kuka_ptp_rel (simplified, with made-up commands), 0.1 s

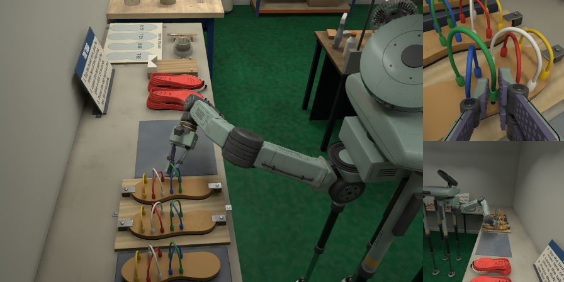R joints -5 117 109 92 -83 -113 44, 755 -163 86, 39 71 -59, 87 -49 0, 10. Torso joints 604. Base. Camera 736 752 1027, -9 -74 -66, -99 10 3

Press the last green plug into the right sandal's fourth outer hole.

PTP_REL {A1 -0.07, A2 0.00, A3 -0.02, A4 0.07, A5 0.01, A6 0.01, A7 -0.02}
GRIP(0.0)
